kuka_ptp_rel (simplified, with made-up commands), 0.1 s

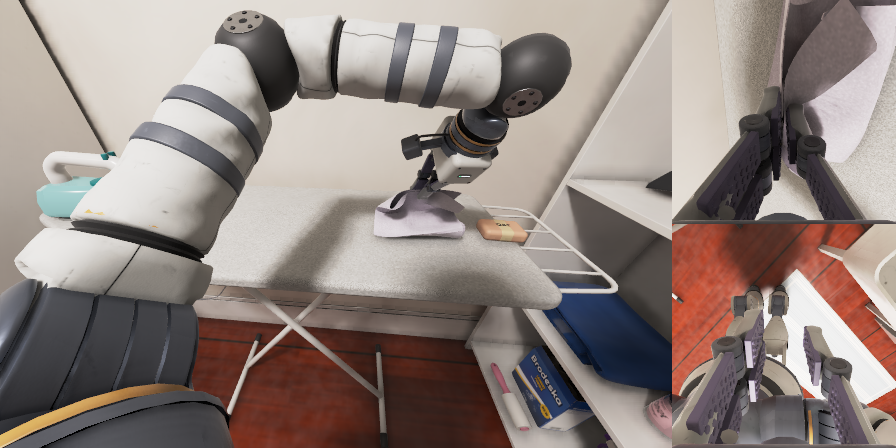R joints 169 30 86 92 -36 -111 71, 277 -113 1126, 0 1 -100, 0 -100 -1, 30. L joints 152 32 62 96 -92 -96 15, 506 267 977, 35 49 -80, -50 -62 -60, 2. Torso joints 385. Camera 117 68 1164, 53 64 -55, 77 -64 0

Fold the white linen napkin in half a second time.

L: GRIP(0.0)
